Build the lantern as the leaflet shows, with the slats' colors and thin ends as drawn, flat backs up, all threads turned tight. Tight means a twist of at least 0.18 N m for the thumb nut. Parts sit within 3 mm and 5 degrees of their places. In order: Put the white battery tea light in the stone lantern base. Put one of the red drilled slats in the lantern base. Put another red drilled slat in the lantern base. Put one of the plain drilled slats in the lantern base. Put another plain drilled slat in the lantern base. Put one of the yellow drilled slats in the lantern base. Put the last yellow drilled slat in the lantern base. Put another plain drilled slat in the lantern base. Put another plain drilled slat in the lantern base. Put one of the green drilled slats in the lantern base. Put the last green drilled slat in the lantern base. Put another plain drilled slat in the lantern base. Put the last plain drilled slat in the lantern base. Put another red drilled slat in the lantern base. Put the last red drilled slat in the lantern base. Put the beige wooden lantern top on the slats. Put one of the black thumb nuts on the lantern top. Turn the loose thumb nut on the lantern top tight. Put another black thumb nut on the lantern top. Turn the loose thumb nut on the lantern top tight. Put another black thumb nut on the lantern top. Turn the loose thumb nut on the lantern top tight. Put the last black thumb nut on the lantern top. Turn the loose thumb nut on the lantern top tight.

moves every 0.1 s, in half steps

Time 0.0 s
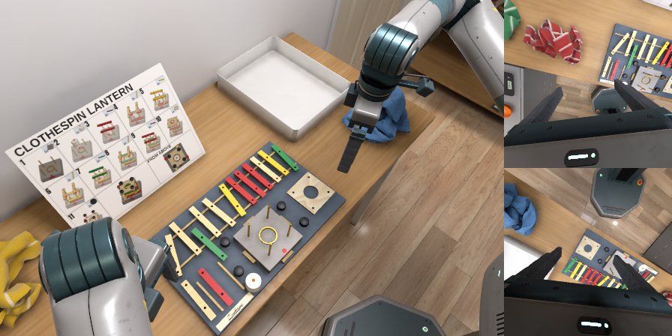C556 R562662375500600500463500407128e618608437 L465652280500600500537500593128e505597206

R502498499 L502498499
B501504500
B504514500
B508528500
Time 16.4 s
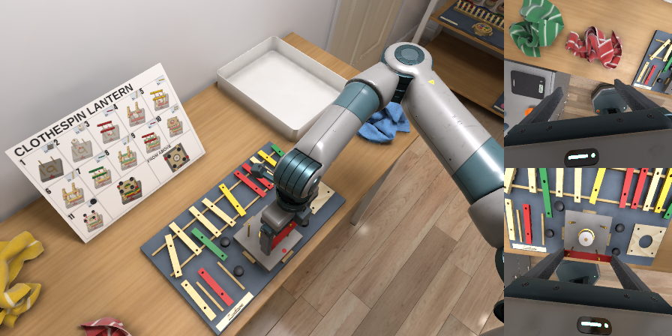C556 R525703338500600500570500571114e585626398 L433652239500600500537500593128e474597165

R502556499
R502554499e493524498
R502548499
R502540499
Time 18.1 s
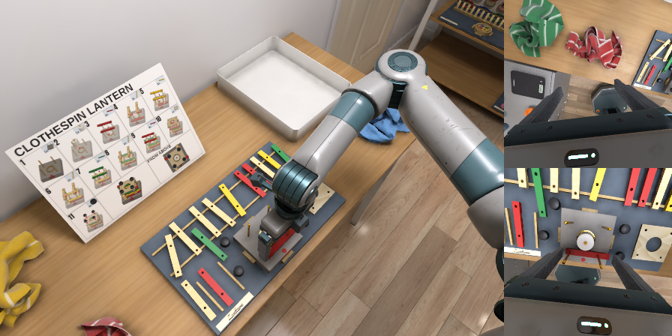C556 R525710338500600500570500571122e584630397 L433652239500600500537500593128e474597165

R501388504500506500500e504444499
R497414513500514500500e508454501
R490454542500538500500
R479482582500570500500
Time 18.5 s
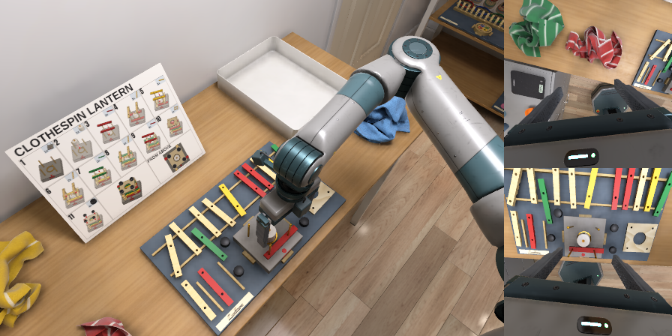C556 R524695342500600500579500562122e587622398 L433652239500600500537500593128e474597165

R468494619500602500503
R462498643500622500500
R459498652500630500500e529502507
R459500655503634500500e519500505
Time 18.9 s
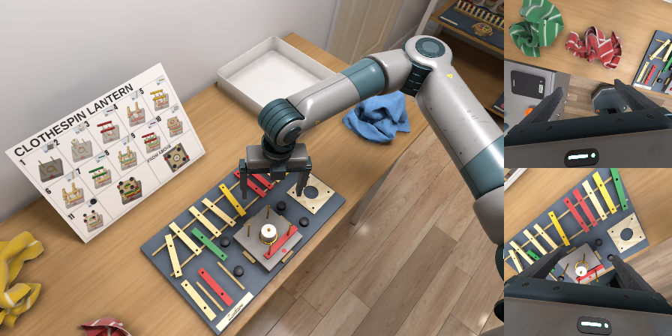C556 R517695365501600499600499497125e594624400 L433652239500600500537500593128e474597165

R460516647503630500500e510504502
R464546636503620500500
R471576607503594500500
R482596569503560500500
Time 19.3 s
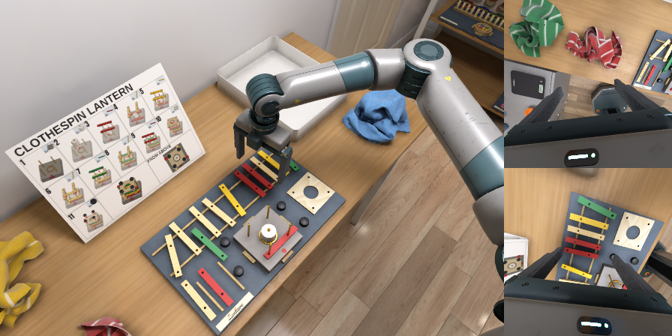C556 R511703387501600499577499436125e595626400 L433652239500600500537500593128e474597165

R491590533504528502500
R499566511503510503500
R500536500
R500516497501500502500
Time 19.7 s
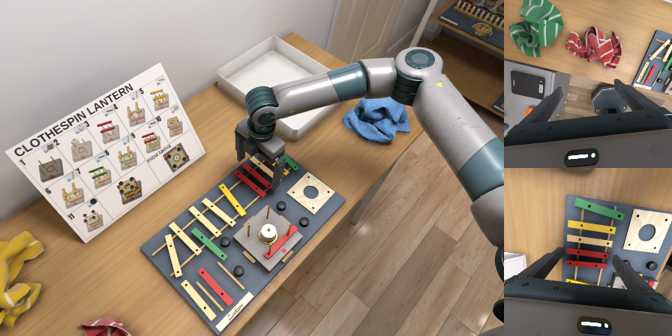C556 R511714390500600500572500430125e595631400 L433652239500600500537500593128e474597165

hold
hold
hold
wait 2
R503506497
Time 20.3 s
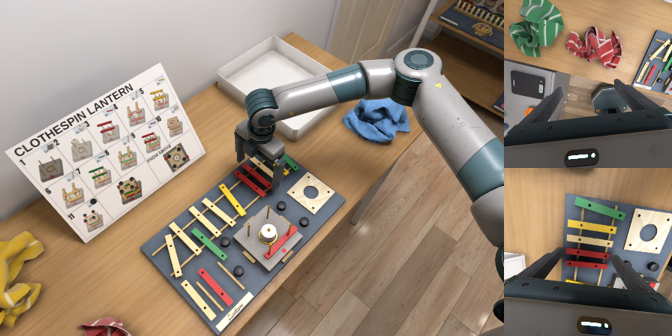C556 R511715390500600500572500430125e594631400 L433652239500600500537500593128e474597165

R502514496
R502522496
R500520497
R502516499
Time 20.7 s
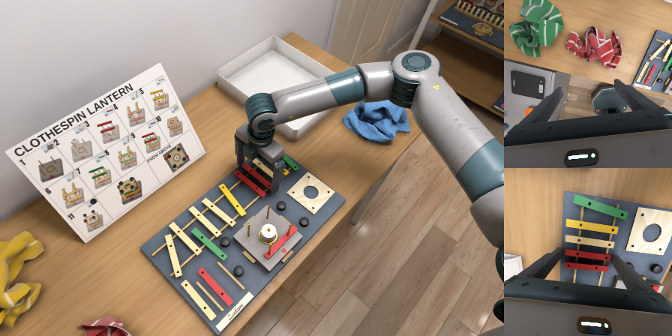C556 R511718390500600500572500430125e594633400 L433652239500600500537500593128e474597165

R502508499500500500460
R502502499500502500460
R502500499500502500460
R500498497500500500490
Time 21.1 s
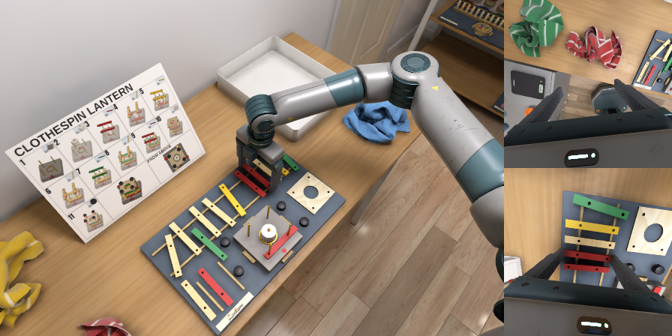C556 R511719390500600500571500430114e594633400 L433652239500600500537500593128e474597165

R503496497500500500490
R502488496500500500490
R502470496500496500500
R500426482501482502500e498468501
R500386462500462500500e496452498 Le498500507
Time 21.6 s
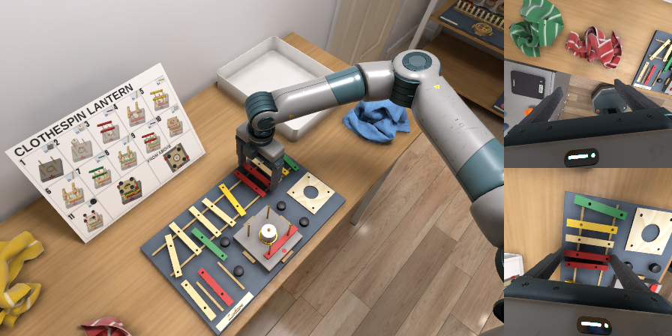C556 R511715389500600500573500432114e594632400 L433652240500600500537500593128e474597165

R499366429500430500500e486444496
R498376403500402497500e472452492
R497416383500382497500e459464487
R497454376499372498500
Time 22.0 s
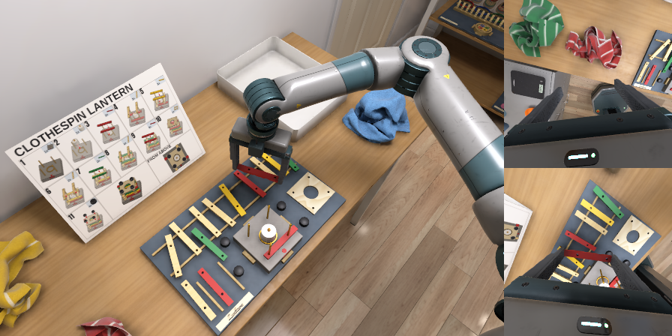C556 R510695375500600501597500475114e592623399 L433652239500600500537500593128e474597165

R497484373499370498500
R497496376499372498500
R498498388500384500500
R499498405498402501500e447496479
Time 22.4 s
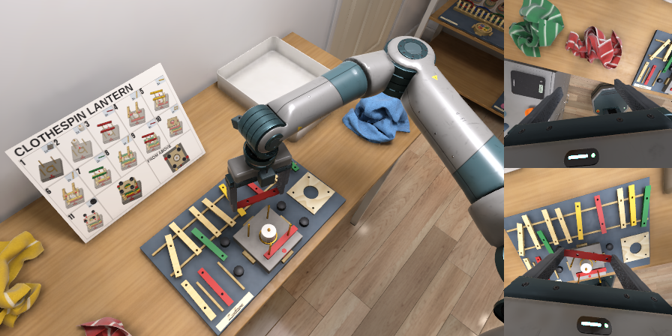C556 R509693355500600501588499548114e583622397 L433652239500600500537500593128e474597165

R499502436498434501500e466496487
R501506463497464500500e477502491
R501508486
R501508494
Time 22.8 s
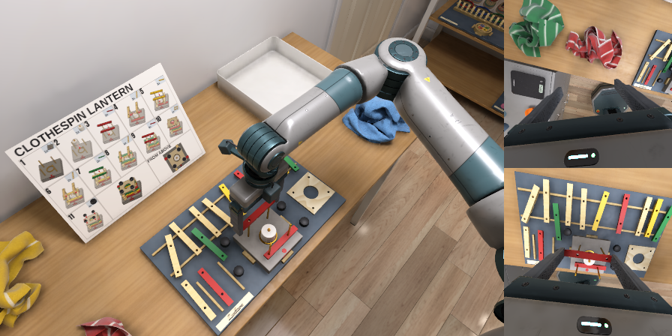C556 R509694347500600500570500572114e579622395 L433652239500600500537500593128e474597165

hold
R502502499
hold
hold
hold
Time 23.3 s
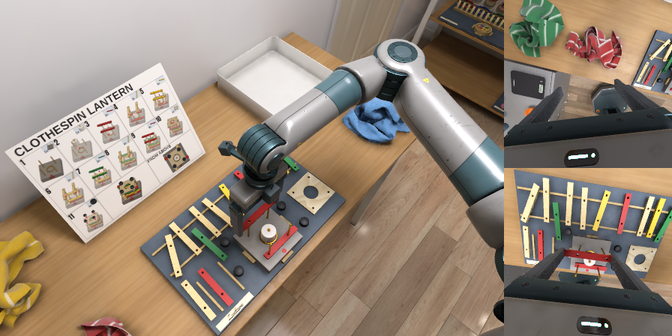C556 R509695347500600500570500572114e579622395 L433652239500600500537500593128e474597165

R502500499
R503504497500498500500
R503508497
R503514497
R502526499
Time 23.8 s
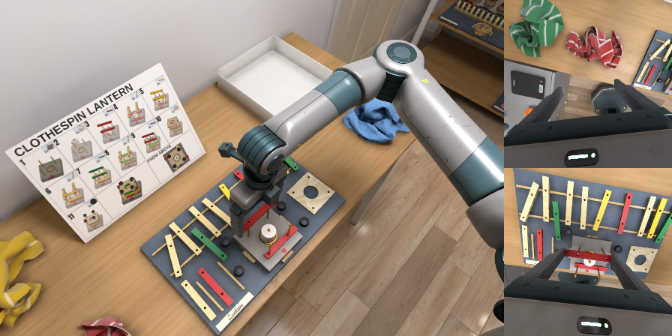C556 R509696346500600500569500572114e579623395 L433652239500600500537500593128e474597165

R502540499
R502550499
R502554499501500502500
R502556499
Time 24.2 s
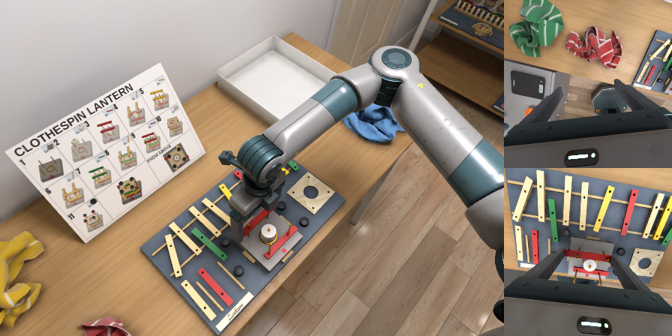C556 R509704346500600500569500572114e578627395 L433652239500600500537500593128e474597165

R503554500
R503548497
R502540499
R502526499
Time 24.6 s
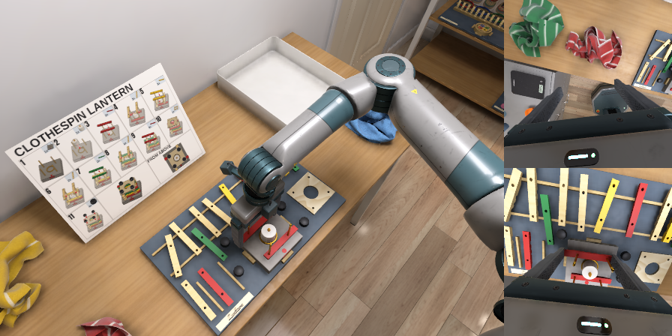C556 R509712347500600500569500572114e578632395 L433652239500600500537500593128e474597165

R502514499
hold
hold
R502500499500500500510
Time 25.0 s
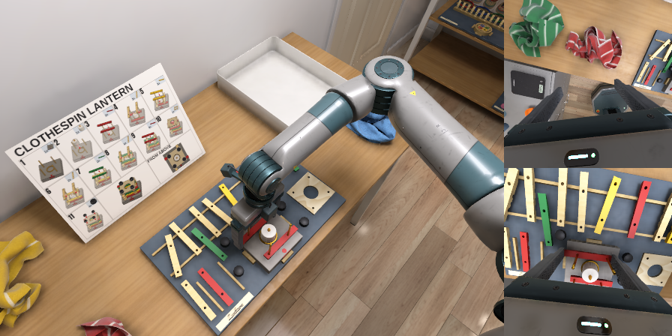C556 R509715347500600500569500572114e578633395 L433652239500600500537500593128e474597165

R502500499500500500508
R502496499
R502478499e493484498 Le498500507
R502452499
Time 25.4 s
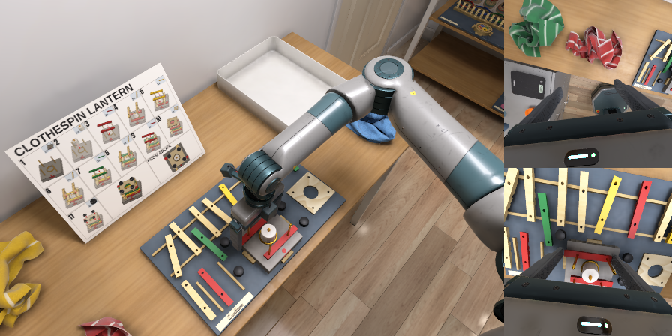C556 R509714346500600500569500572122e578632395 L433652239500600500537500593128e474597165

R502410499
R502384499500502500500
R493398498500510500500
R478434495500524497500
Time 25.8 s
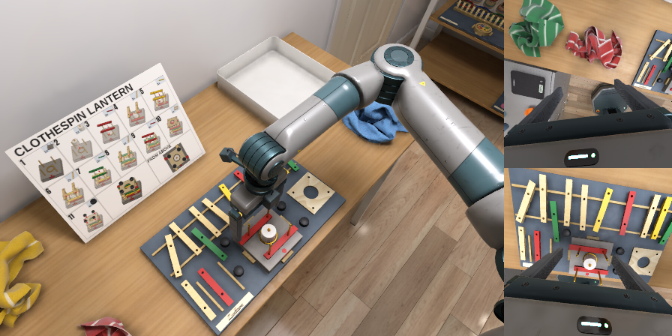C556 R509698347499600500570501571122e579624395 L433652239500600500537500593128e474597165

R446470490500556497500
R412488487500588497503e419492461
R385496486500614500500e404492449
R372500483501626502500e395492438
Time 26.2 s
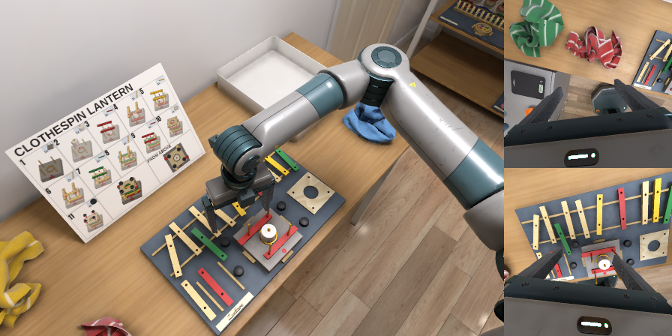C556 R499695345501600500590499543125e568622390 L433652239500600500537500593128e474597165

R367500483501632502500
R367506483501634502500
R376530485501626502500
R391560486501610502500
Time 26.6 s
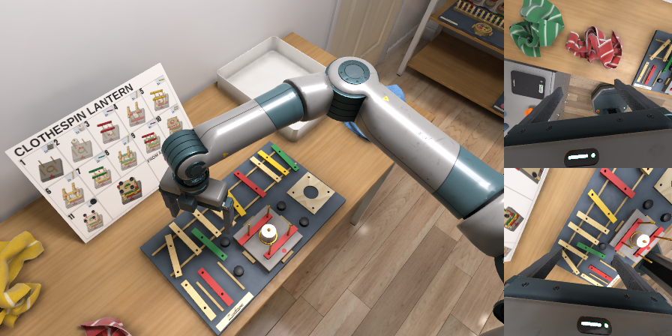C556 R474696342501600499592499460125e551622378 L433652239500600500537500593128e474597165

R424588490503578503500
R457598494503544503500
R484582500503518503500
R498552501
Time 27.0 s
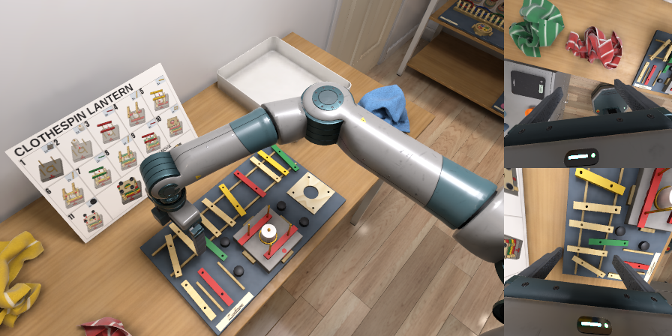C556 R463711341501600500572499431125e542631371 L433652239500600500537500593128e474597165

R501524502
R502510499
hold
R502500499500500500500
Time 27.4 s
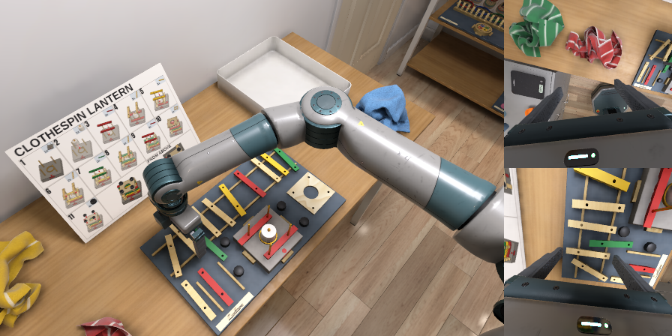C556 R463714341500600500572500430125e542633371 L433652239500600500537500593128e474597165

R503498500
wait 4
R503498500
hold
hold
R503506500
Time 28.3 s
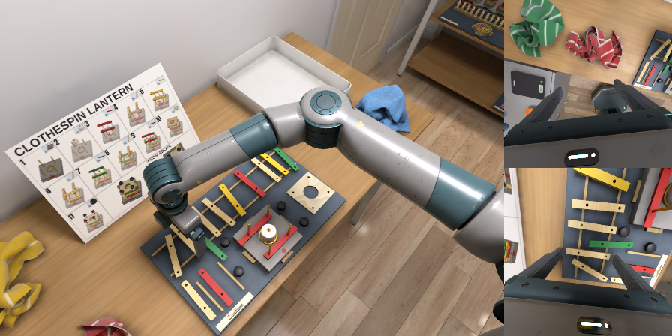C556 R463715341500600500572500430125e542633371 L433652239500600500537500593128e474597165

R504516499
R504522499
R503522500
R503516500
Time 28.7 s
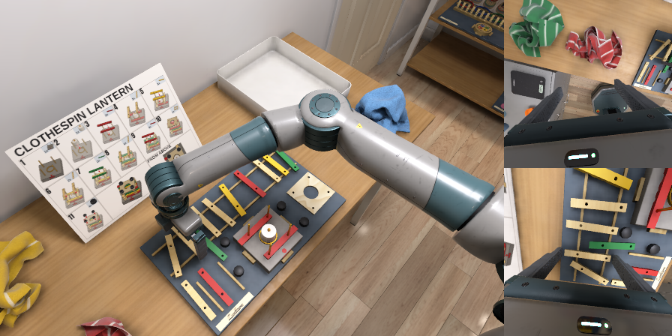C556 R463718341501600500572500430125e542634371 L433652239500600500537500593128e474597165

R502510499500500500460
R502504499500500500460
R502500499500500500460
R503500500500500500490
R503498500500500500490
R503486500500500500490
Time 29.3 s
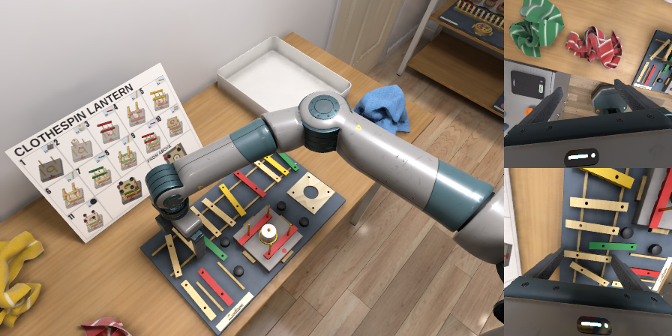C556 R463719341501600500572500430114e542635370 L433652239500600500537500593128e474597165

R504468499500498500500
R512424498498482501500
R525384495498460501500
R543366493500426500500
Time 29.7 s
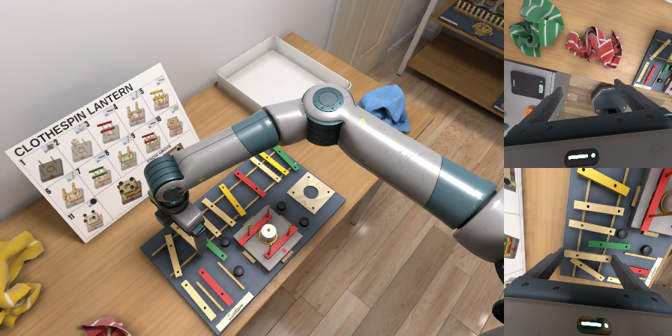C556 R465710341500600500578500437114e544630372 L433652239500600500537500593128e474597165

R559376490500400500500e534432529
R569418490502380499500
R572456490499372498500
R575486490500370497500
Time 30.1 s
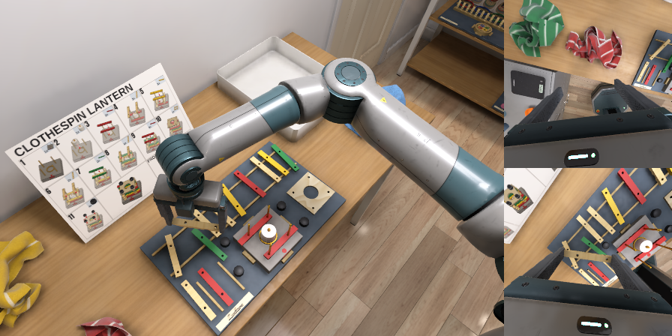C556 R475693339499600501600501496114e551621378 L433652239500600500537500593128e474597165

R573496492499370498500
R575500490499370498500
R575500490499368498500
R575500488500368500500e541504528
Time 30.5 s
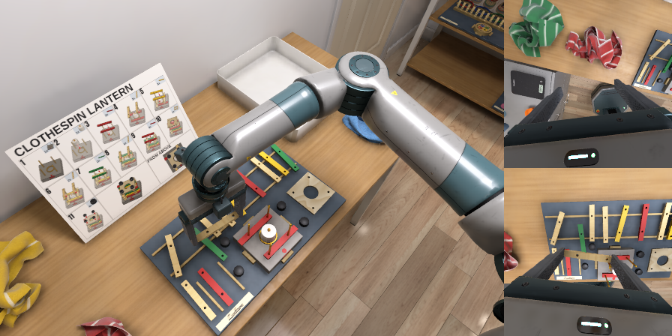C556 R487693338500600500575500566114e559622384 L433652239500600500537500593128e474597165

R574498489500368500500e539502525
R574498489500370500500e536502522
R574498489499370498500e535506521
R574498489499370498500e539506522
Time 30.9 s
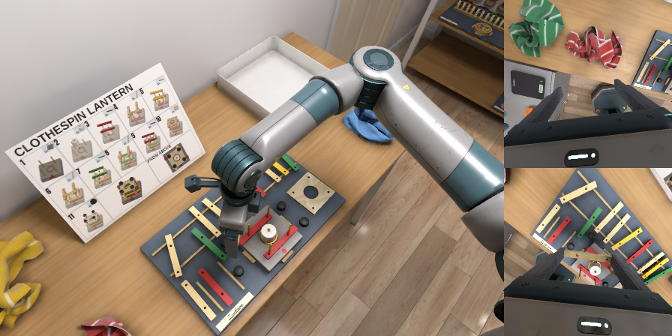C556 R499693336499600500507500600114e566622389 L433652239500600500537500593128e474597165

R572498490499372498500e536504519
R566498490500382500500
R556498490502400499500
R539502494502432499500
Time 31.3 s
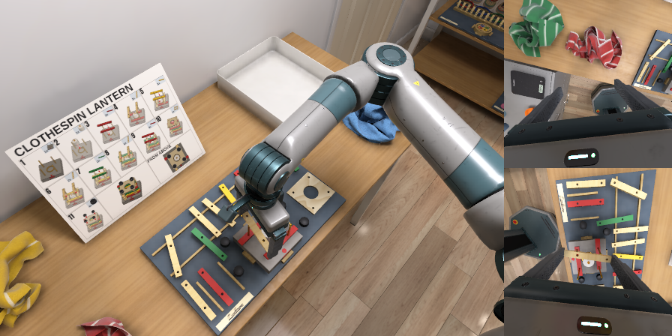C556 R510693335499600500441499581114e573623393 L433652239500600500537500593128e474597165

R522506495500462497500
R509510498
R504508499
R503506500
